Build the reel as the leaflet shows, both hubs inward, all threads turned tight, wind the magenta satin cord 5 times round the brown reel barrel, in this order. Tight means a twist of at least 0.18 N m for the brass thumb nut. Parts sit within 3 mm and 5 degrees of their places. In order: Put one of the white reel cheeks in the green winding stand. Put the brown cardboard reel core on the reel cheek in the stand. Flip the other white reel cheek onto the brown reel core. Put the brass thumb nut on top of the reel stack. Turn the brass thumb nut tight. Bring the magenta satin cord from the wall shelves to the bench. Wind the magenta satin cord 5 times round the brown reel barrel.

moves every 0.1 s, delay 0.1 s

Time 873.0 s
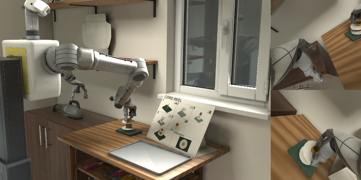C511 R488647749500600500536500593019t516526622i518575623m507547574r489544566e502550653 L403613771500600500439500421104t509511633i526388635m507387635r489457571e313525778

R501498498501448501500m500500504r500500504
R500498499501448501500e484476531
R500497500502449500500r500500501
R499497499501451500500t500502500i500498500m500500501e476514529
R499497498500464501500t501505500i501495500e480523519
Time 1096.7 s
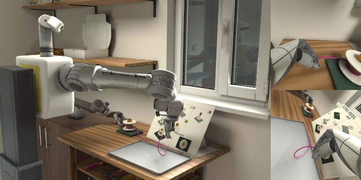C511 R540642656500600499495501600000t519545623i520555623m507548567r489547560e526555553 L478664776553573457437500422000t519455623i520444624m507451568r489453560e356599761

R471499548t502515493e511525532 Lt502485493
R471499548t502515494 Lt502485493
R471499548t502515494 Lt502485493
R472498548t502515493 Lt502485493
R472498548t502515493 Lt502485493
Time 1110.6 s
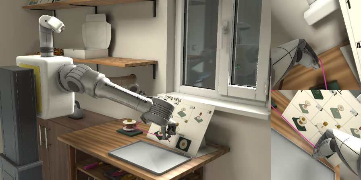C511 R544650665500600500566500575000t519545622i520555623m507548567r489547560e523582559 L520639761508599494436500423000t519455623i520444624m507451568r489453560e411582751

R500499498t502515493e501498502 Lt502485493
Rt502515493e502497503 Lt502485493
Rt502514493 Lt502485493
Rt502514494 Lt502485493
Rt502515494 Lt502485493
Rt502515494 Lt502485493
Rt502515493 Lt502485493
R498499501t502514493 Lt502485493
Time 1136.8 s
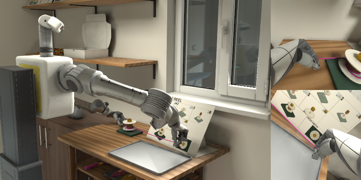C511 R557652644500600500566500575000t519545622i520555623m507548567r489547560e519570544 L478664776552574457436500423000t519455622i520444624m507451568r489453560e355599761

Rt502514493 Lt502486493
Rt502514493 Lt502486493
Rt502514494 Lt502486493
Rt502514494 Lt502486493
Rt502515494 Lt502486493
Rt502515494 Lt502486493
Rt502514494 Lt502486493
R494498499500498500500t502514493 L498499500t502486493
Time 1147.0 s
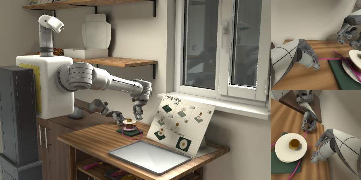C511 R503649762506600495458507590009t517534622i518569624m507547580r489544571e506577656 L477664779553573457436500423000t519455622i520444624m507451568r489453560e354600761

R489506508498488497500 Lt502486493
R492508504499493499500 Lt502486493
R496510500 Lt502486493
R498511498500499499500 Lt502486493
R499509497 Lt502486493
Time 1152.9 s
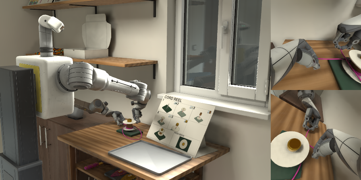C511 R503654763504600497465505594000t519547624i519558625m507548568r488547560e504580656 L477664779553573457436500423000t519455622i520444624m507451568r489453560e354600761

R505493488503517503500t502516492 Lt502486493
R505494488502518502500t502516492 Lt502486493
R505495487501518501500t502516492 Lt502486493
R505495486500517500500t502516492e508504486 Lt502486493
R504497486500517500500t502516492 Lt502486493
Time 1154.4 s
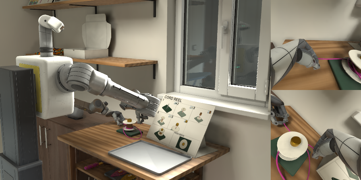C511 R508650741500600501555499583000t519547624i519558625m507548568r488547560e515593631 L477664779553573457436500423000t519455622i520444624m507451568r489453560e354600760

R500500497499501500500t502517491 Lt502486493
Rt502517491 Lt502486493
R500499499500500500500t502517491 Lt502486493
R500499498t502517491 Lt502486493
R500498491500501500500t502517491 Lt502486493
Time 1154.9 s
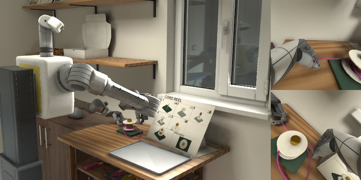C511 R508650740500600500558500582000t519547624i519558625m507548568r488547560e515593631 L477664779553573457436500423000t519455622i520444624m507451568r489453560e354600760

R499498482500502500500t502517491 Lt502486493
R499498476500503500500t502517491 Lt502486493
R499498474500504500500t502517491 Lt502486493
R500497474500504500500t502517491 Lt502486493
R502498476500503500500t502517491 Lt502486493
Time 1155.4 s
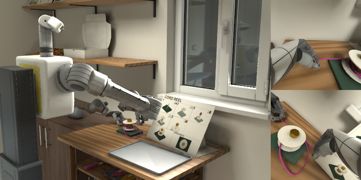C511 R508649731500600500561500579000t519547624i519558625m507548568r488547560e517595624 L477664779553573457436500423000t519455622i520444624m507451568r489453560e354600760

R505499479499503500500t502517491 Lt502486493
R508500480t502517491e506496486 Lt502486493
R508499483500502501500t502517491e506495487 Lt502486493
R508499485t502517491 Lt502486493
R505499489500501500500t502517491 Lt502486493
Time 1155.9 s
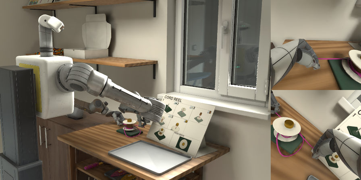C511 R511649720500600500565500576000t519547624i519558625m507548568r488547560e521595615 L477664779553573457436500423000t519455622i520444624m507451568r489453560e354600760

Rt502517491 Lt502486493
Rt502517491 Lt502486493
Rt502517491 Lt502486493
Rt502517491 Lt502486493
Rt502517491 Lt502486493
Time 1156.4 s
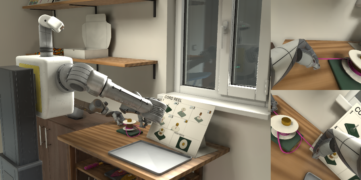C511 R512649718500600500566500575000t519547624i519558625m507548568r488547560e521595612 L477664779553573457436500423000t519455622i520444624m507451568r489453560e354600760

R500499499t502517491 Lt502486493
R500500500t502517491 Lt502486493
Rt502517491 Lt502486493
R500500500t502517491 Lt502486493
Rt502517491 Lt502486493
Rt502517491 Lt502486493
R500499498t502517491 Lt502486493
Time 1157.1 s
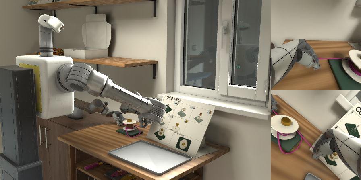C511 R513649718500600500566500575000t519547624i519558625m507548568r488547560e521595613 L477664779553573457436500423000t519455622i520444624m507451568r489453560e354600760

R502499495t502517491 Lt502486493
R503499493t502517491 Lt502486493
R503499492t502517491 Lt502486493
R504499492t502517491 Lt502486493
R504499492t502517491 Lt502486493
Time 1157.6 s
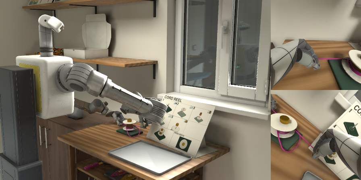C511 R514649715500600500566500575000t519547624i519558625m507548568r488547560e522594610 L477664779553573457436500423000t519455622i520444624m507451568r489453560e354600760

R503499492t502517491 Lt502486493
R503499492t502517491 Lt502486493
R504499493t502517491 Lt502486493
Rt502517491 Lt502486493
Rt502517491 Lt502486493
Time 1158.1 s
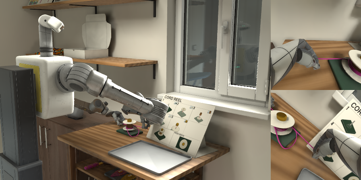C511 R516649713500600500566500575000t519547624i519558625m507548568r488547560e523594607 L477664779553573457436500423000t519455622i520444624m507451568r489453560e354600760

Rt502517491 Lt502486493
Rt502517491 Lt502486493
R500499498t502517491 Lt502486493
R501499495t502517491 Lt502486493
R502500493t502517491 Lt502486493
R503500493t502517491 Lt502486493
R504500493t502517491 Lt502486493
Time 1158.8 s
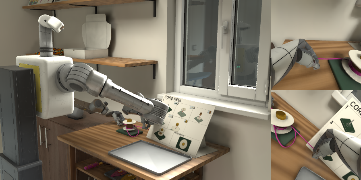C511 R517649711500600500566500575000t519547624i519558625m507548568r488547560e523594605 L477664779553573457436500423000t519455622i520444624m507451568r489453560e354600760

R504499493t502517491 Lt502486493
R503499493t502517491 Lt502486493
R503500493t502517491 Lt502486493
R503500493t502517491 Lt502486493
Rt502517491 Lt502486493
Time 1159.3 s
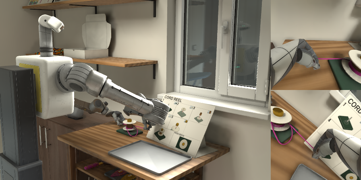C511 R519650708500600500566500575000t519547624i519558625m507548568r488547560e524594601 L477664779553573457436500423000t519455622i520444624m507451568r489453560e354600760

Rt502517491 Lt502486493
Rt502517491 Lt502486493
Rt502517491 Lt502486493
R500499498t502517491 Lt502486493
R501500496t502517491 Lt502486493
R502501494t502517491 Lt502486493
R503501493t502517491 Lt502486493
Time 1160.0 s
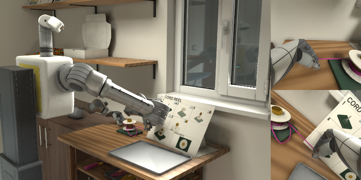C511 R519650707500600500566500575000t519547624i519558625m507548568r488547560e524594600 L477664779553573457436500423000t519455622i520444624m507451568r489453560e354600760

R503500494t502517491 Lt502486493
R503500494t502517491e502496497 Lt502486493
R502500494t502517491 Lt502486493
R501500496t502517491 Lt502486493
Rt502517491 Lt502486493
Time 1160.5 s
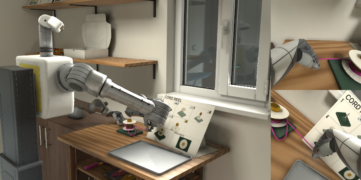C511 R521650704500600500566500575000t519547624i519558625m507548568r488547560e525592597 L477664779553573457436500423000t519455622i520444624m507451568r489453560e354600760

R500499499t502517491 Lt502486493
Rt502517491 Lt502486493
Rt502517491 Lt502486493
R501499497t502517491 Lt502486493
R502499495t502517491 Lt502486493
R502499495t502517491 Lt502486493
R501499496t502517491 Lt502486493
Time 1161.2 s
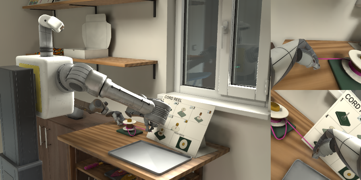C511 R522651703500600500566500575000t519547624i519558625m507548568r488547560e525592596 L477664779553573457436500423000t519455622i520444624m507451568r489453560e354600760

Rt502517491 Lt502486493
Rt502517491 Lt502486493
R500499498t502517491 Lt502486493
Rt502517491 Lt502486493
Rt502517491 Lt502486493
R501499497t502517491 Lt502486493
R501499496t502517491 Lt502486493
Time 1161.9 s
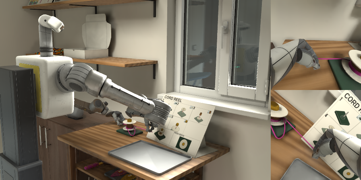C511 R522651702500600500566500575000t519547624i519558625m507548568r488547560e525592596 L477664779553573457436500423000t519455622i520444624m507451568r489453560e354600760

R501499496t502517491 Lt502486493
R501499496t502517491 Lt502486493
Rt502517491 Lt502486493
Rt502517491 Lt502486493
R500500498t502517491 Lt502486493
Rt502517491 Lt502486493
R500499498t502517491 Lt502486493
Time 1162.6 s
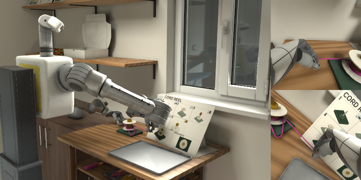C511 R523651701500600500566500575000t519547624i519558625m507548568r488547560e525592594 L477664779553573457436500423000t519455622i520444624m507451568r489453560e354600760

R500497498t502517491 Lt502486493
R501496497t502517491 Lt502486493
R501496497t502517491 Lt502486493
R500496498t502517491 Lt502486493
R500497498t502517491 Lt502486493
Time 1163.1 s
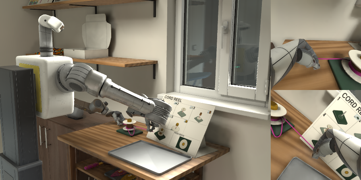C511 R523649701500600500566500575000t519547624i519558625m507548568r488547560e525591594 L477664779553573457436500423000t519455622i520444624m507451568r489453560e354600760

Rt502517491 Lt502486493
Rt502517491 Lt502486493
Rt502517491 Lt502486493
Rt502517491 Lt502486493
R501499497t502517491 Lt502486493
Rt502517491 Lt502486493
R501500496t502517491 Lt502486493
R501500496t502517491 Lt502486493
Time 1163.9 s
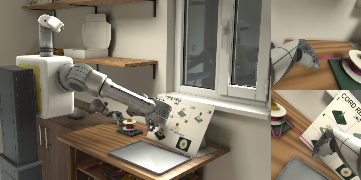C511 R523649700500600500566500575000t519547624i519558625m507548568r488547560e525591593 L477664779553573457436500423000t519455622i520444624m507451568r489453560e354600760

Rt502517491 Lt502486493
Rt502517491 Lt502486493
Rt502517491 Lt502486493
Rt502517491 Lt502486493
Rt502517491 Lt502486493
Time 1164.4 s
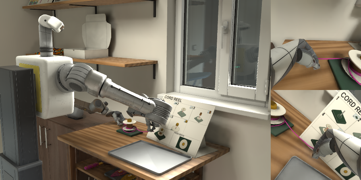C511 R524649700500600500566500575000t519547624i519558625m507548568r488547560e525591593 L477664779552573457436500423000t519455622i520444624m507451568r489453560e354600760

Rt502517491 Lt502486493
Rt502517491 Lt502486493
Rt502517491 Lt502486493
Rt502517491 Lt502486493
Rt502517491 Lt502486493e502509495
Rt502517491 L500499498t502486493
R500499498501500501500t502517491 L499498496500499502500t502486493e502501500
R501500498503500503500t502517491 L495495494502497504500t502486493e501482511
R501501497505500506500t502517491 L491494490504495507500t502486493e501469517
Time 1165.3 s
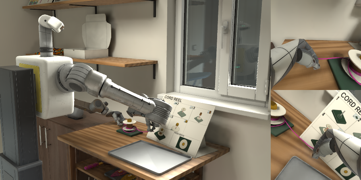C511 R524649700499600501566500575000t519547624i519558625m507548568r488547560e526591592 L477664778552574457437500423000t519455622i520444624m507451568r489453560e354602760

R502501496507500507500t502517491 L489493489506494509500t502486493e500472514
R502501496508500508500t502517491 L488492490507492510500t502486493e497489505
R502503495508500509500t502517491 L488490488507491511500t502485493
R502502496508500509500t502517491 L487490486508490513500t502485493
R501502497507500507500t502517491 L487493483507489512500t502485493
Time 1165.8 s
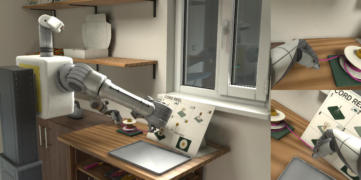C511 R524650699486598512566500575000t519547624i519558625m507548568r488547560e525592584 L471661774545585471447499415000t519455622i520444624m507451568r489453560e351593764

R502501498505501505500t502517491 L488495480505488510500t502485493
R500501498503500503500t502517491 L488497478504487509500t502485493
Rt502517491 L489499476503487508500t502485493
Rt502517491 L489499475503487508500t502485493
Rt502517491 L490500474502487508500t502485493
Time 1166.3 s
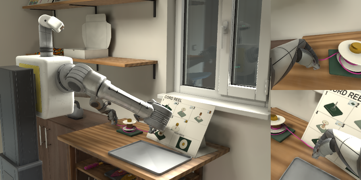C511 R525651698478596519565500576000t519547624i519558625m507548568r488547560e524593580 L464659763534593489471500404000t519455622i520444624m507451568r489453560e354598762

Rt502517491 L493500474501487506500t502485493
Rt502517491 L497501473501487503500t502485493
Rt502517491 L499500472501486502500t502485493
Rt502517491 L500500472500486501500t502485493e530508492
Rt502517491 L502500473500486501500t502485493e534500496
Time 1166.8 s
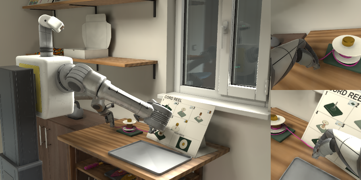C511 R525651698478596519566500576000t519547624i519558625m507548568r488547560e524593580 L462659752530595498493500400000t519455622i520444624m507451568r489453560e363604758

Rt502517491 L503500474500486501500t502485493e536499494
Rt502517491 L506500475500486501500t502485493e536501491
Rt502517491 L509500476500487500500t502485493e537502488
Rt502517491 L511500476500487500500t502485493e536503486
Rt502517491 L512499478500488500500t502485493e535501486
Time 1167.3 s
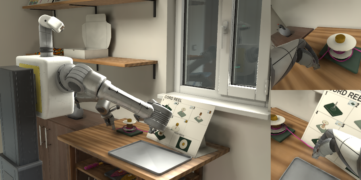C511 R525651698478596519566500576000t519547624i519558625m507548568r488547560e524593580 L465659739531595506519500402000t519455622i520444624m507451568r489453560e380605754

Rt502517491 L510500482500490500500t502485493e530500487
Rt502517491 L507500486501493499500t502485493e522499490
Rt502517491 L504499493501496499500t502485493
Rt502517491 L500499498t502485493
Rt502517491 Lt502485493
